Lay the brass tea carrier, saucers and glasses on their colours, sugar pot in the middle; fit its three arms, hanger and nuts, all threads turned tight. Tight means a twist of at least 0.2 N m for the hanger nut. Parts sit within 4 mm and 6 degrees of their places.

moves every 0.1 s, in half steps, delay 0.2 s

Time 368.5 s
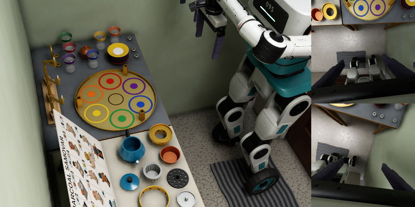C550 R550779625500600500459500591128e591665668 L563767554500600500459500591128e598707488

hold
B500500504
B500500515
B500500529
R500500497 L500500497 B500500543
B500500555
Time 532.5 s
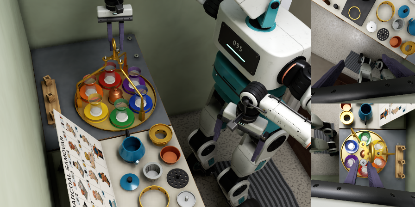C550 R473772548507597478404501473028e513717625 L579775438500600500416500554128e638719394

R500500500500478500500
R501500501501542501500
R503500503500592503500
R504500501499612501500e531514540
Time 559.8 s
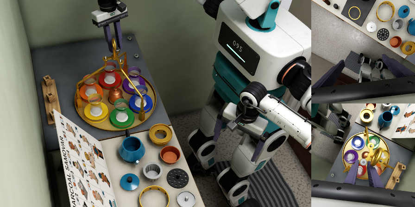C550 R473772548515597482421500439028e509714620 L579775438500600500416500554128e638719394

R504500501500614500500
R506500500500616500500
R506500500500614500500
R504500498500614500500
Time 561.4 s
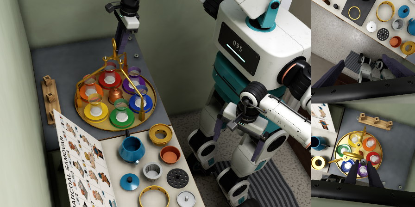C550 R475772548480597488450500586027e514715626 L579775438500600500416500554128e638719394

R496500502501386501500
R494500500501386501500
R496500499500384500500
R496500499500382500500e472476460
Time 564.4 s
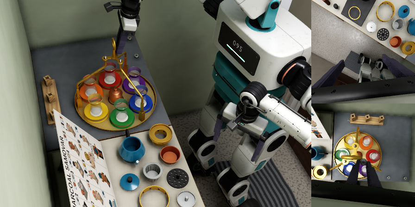C550 R475772548477597495480500598022e512711623 L579775438500600500416500554128e638719394

R500500497500528500500
hold
hold
R500500500500500500510
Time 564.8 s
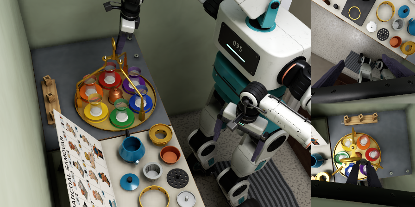C550 R475772547477597500497500600022e511709620 L579775438500600500416500554128e638719394

R500500500500500500506
hold
hold
hold
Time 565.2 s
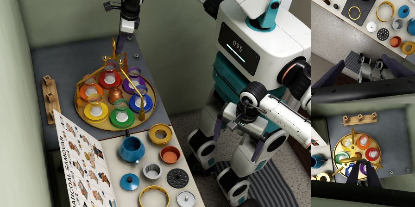C550 R475772547477597500497500600023e511709620 L579775438500600500416500554128e638719394

hold
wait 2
R507492501
R514484502
R524478515e515496517
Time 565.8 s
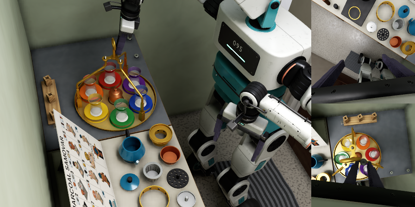C550 R475772547477597500497500600027e511709620 L579775438500600500416500554128e638719394

R535482533499502499500
R537506557498508496500
R529534577498518493508
R519556584498534487500
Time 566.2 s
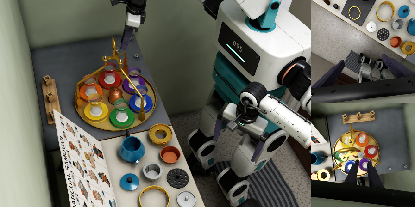C550 R482768552477597499498501600027e514710624 L579775438500600500416500554128e638719394

R509570583498548482500
R507576580497554480500
R505578579495556479500
R505578579494556480500e553552531
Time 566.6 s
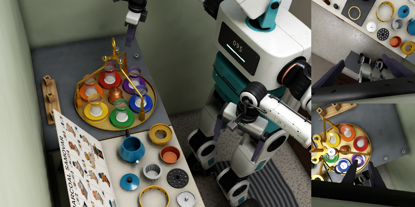C550 R485781570488599501527502596035e523726635 L579775438500600500416500554128e638719394

R502578579491556483500e562546531
R504576578488556483500
R505576576487554485500
R506578572487550488500
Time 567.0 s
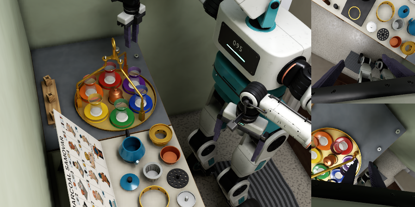C550 R487798587502600496564501576035e536738643 L579775438500600500416500554128e639719394

R508582568488548489500
R510582562488542492500e553532508
R513576553489536495500e548534504
R510558539493528496500e537526502
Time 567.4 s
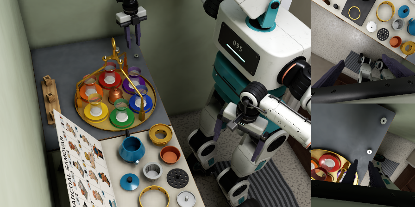C550 R489816603509598484588500547035e549745647 L579775438500600500416500554128e639719394

R506536525496518499500e521512501
R503518511e510504501
hold
hold
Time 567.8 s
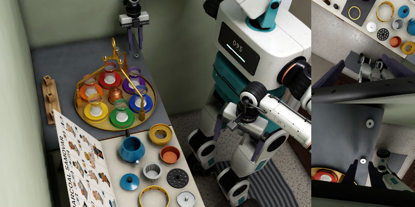C550 R491827611507597476595500530035e557750647 L579775438500600500416500554128e638719394

hold
R500508497
R500518494
R501528493
R501534493
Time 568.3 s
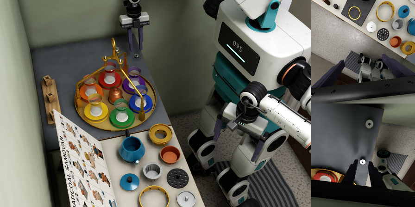C550 R491828610507597477595500530035e557751647 L579775438500600500416500554128e638719394

R501530493
R501520496e497506497
R501510499e500506497
R500504500e499502499
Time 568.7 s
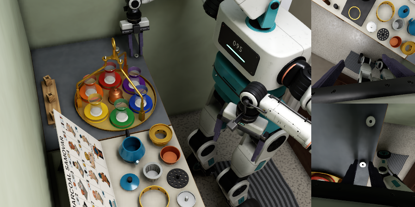C550 R491834609507597477595500530035e556750647 L579775438500600500416500554128e638719394

hold
R500500500500500500464
hold
hold
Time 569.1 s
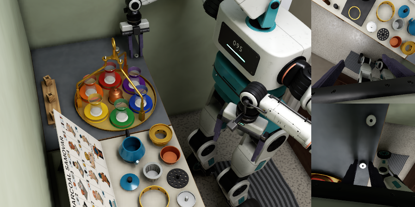C550 R491836609507597477595500530035e556751646 L579775438500600500416500554128e638719394

hold
hold
hold
hold
hold
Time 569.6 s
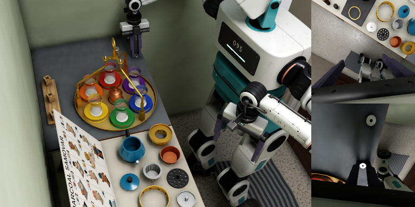C550 R491836609507597477595500530022e556751646 L579775438500600500416500554128e638719394

R499488499
R496474496500496500500
R490452488501486499500
R479432475501476499500e463484495
R469420466500466500500e447464494
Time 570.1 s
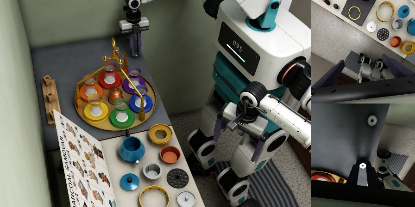C550 R491832608508597477595500533022e556750647 L579775438500600500416500554128e638719394

R463416460500460500500e432442491
R462416456501456499500e423436482
R460414454500454500500
R460414454499454499500
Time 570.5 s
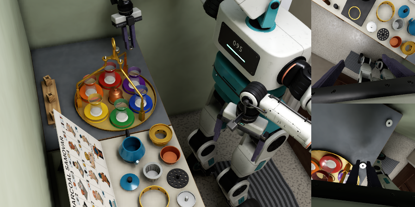C550 R484814601513597481583500556021e544742646 L579775438500600500416500554128e638719394

R460416454499456499500
R462420450500454500500
R463424443500450500500
R467430433500446500500
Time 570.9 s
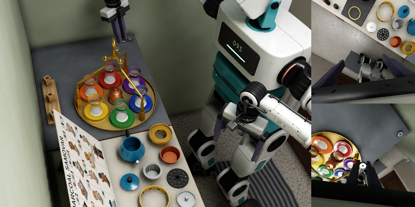C550 R475796591520597486558500581021e528732639 L579775438500600500416500554128e638719394

R470438427500444500500e439442431
R471440423499442501500
R471438423499442501500
R471440423500442500500e455448411
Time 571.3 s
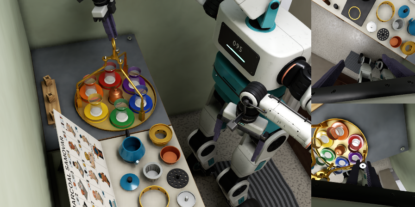C550 R467781576524597495520500598021e513720626 L579775438500600500416500554128e638719394

R471440423500442500500e462450406
R474442423499442501500e469458408
R481452424499440501500
R495474427501438501500
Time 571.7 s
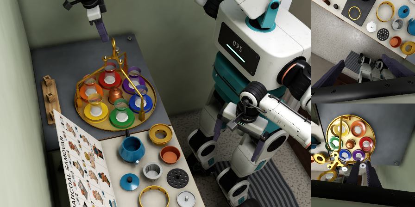C550 R461767559524597506476500597021e502708606 L579775438500600500416500554128e638719394

R509496429501438501500
R519514436500442500500
R521522443497448500500e495496465
R516524460499462499500
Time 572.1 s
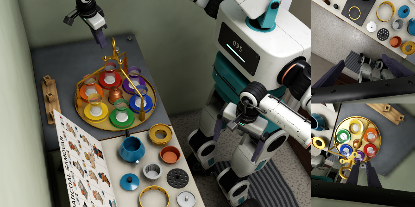C550 R460763543518597516435499576021e498704589 L579775438500600500416500554128e638719394

R509516479500480500500
R505510491499492501500
hold
hold
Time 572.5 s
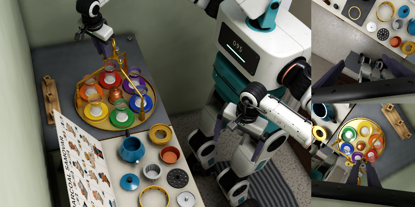C550 R463767535514597520419499558021e497704583 L579775438500600500416500554128e638719394

hold
R499500501
R497502503
R499506501
R499508501
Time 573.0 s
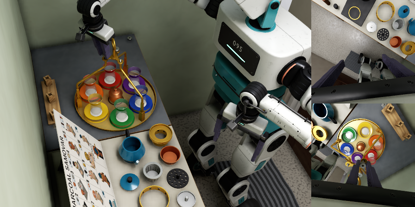C550 R463767535513597519418500558021e497704584 L579775438500600500416500554128e638719394

R500506500
R500506500
hold
hold
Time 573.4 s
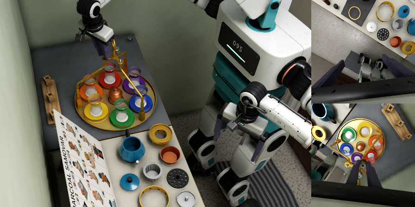C550 R463769536513597520419500558021e497705584 L579775438500600500416500554128e638719394

hold
R500502500
R500506500
R500506500
R500504500500508497500
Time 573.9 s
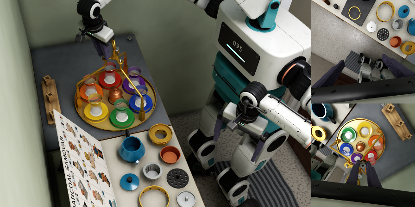C550 R463769536513597520418500558021e497705584 L579775438500600500416500554128e638719394

R499502501499546499500
R499502501500586500500
R497502503500604500500e503502523
R497502503500608500500
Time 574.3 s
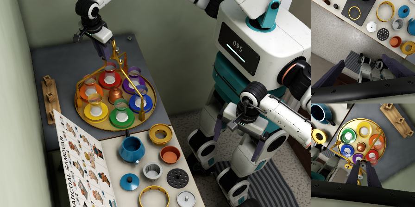C550 R463770536517597517428500569021e496706585 L579775438500600500416500554128e638719394

R497502503500608500500
R499502501501608501500e514500555
R500502503501608501500
R500502503500600500510e520496557
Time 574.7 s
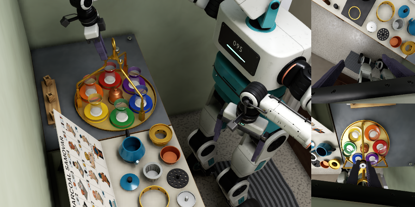C550 R463770536524597500499501600021e497707591 L579775438500600500416500554128e638719394

R499502501500566500507
R497502500500520500500
R499502499500462500500
R500502497501414499500
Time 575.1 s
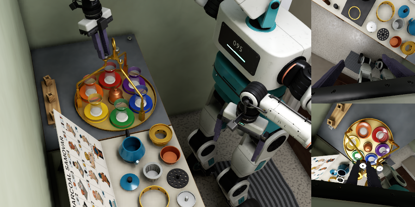C550 R463770537518597484563501578021e501706602 L579775438500600500416500554128e638719394

R498502496501394499500e481498435
R498502496500390500500
R501502496500390500500
R503502497500390500500e495496459
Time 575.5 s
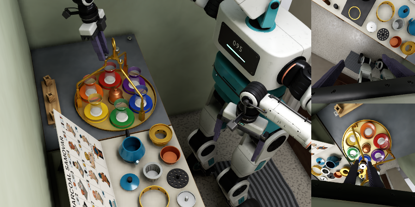C550 R462771536524597496517500599028e498707594 L579775438500600500416500554128e638719394

R501502496499390501500
R501502499500390503500
R501502499500390500500e501492493
R503502497500398500472
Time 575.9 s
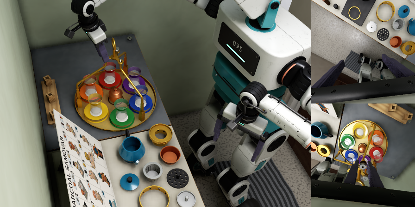C550 R463771535519597514439501579028e496706585 L579775438500600500416500554128e638719394

R503500497500434500500
R500500500500480500500
R499500501500540500500
R496502502500590500500e500500492
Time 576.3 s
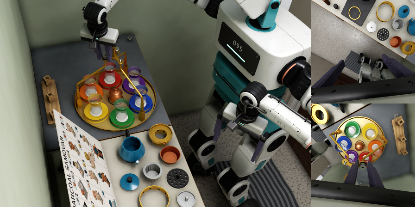C550 R463772535505597523402500521023e496706585 L579775438500600500416500554128e638719394

R496502502500610500500
R497500503500612500500
R497500506500614500500
R497502506500614500500e505502538
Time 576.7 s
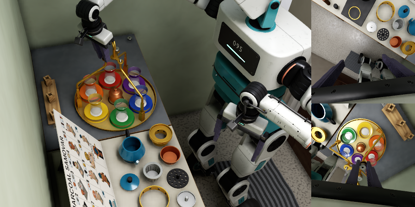C550 R463772535516597518426500567021e496706584 L579775438500600500416500554128e638719394

R499502504500612500500
R499502504501612501500
R500502506501614501500e519496562
R502502504500606500510
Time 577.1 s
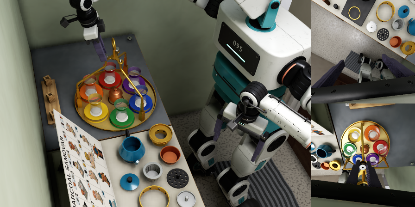C550 R462772536524597499502501600021e497707592 L579775438500600500416500554128e638719394

R500502503499570499506
R499500501501522499500
R499500499501460499500
R498500496500412500500e480496445
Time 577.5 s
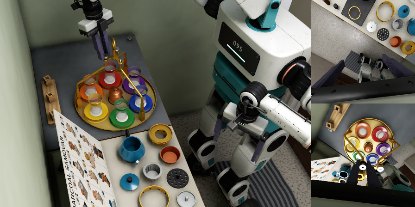C550 R463772537517597483568501574021e502707604 L579775438500600500416500554128e638719394

R500500494500390500500
R500500494500386500500
R501500496500386500500e487498444
R501500496500388500500
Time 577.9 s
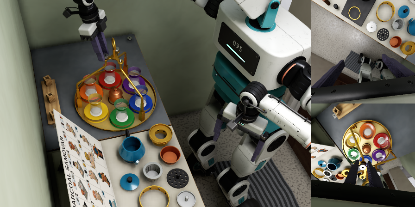C550 R462772536523597494522501598027e498707595 L579775438500600500416500554128e638719394

R501500496501388501500
R503500497500386500500e501492479
R504500498500386500500
R504498498500394500472
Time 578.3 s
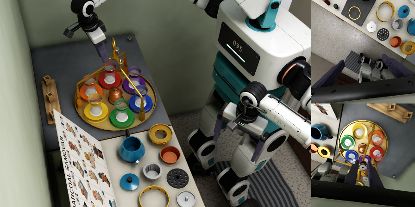C550 R463772535520597514441500581027e496707585 L579775438500600500416500554128e638719394

R501500499500432500500
R500500500500472500500
hold
hold
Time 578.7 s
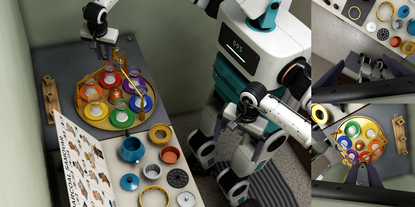C550 R463772535505597524402500521022e496706585 L579775438500600500416500554128e638719394

R499502499500500500500
hold
hold
R497502500500548500500e501496496
R496502502499594501500
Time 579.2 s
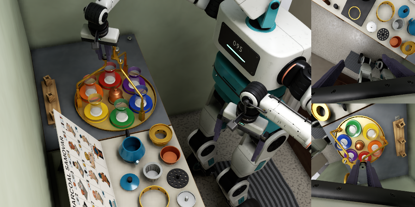C550 R463772535505597524402500518021e496706585 L579775438500600500416500554128e638719394

R494502503500612500500
R496502504500614500500e500506514
R496502504499614501500
R496502504499612501500e507500539
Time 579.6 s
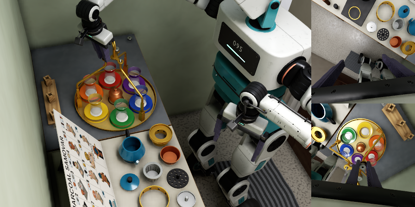C550 R463772535517597518426500567021e496707584 L579775438500600500416500554128e638719394

R497502506500612500500
R499502504501614501500
R502502504501614501500e519498565
R502502504500606500510
